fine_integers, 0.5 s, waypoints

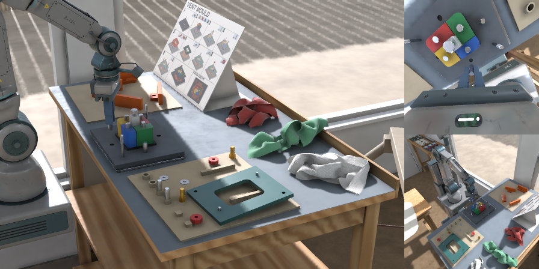R 335 46 952, 0 0 -100, -51 -86 0, 11. Base. Camera -125 -1539 1674, 38 82 -43, 91 -43 0
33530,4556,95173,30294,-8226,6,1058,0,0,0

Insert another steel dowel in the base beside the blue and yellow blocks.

33599,4757,92463,30396,-8235,6,0,-18,0,-2
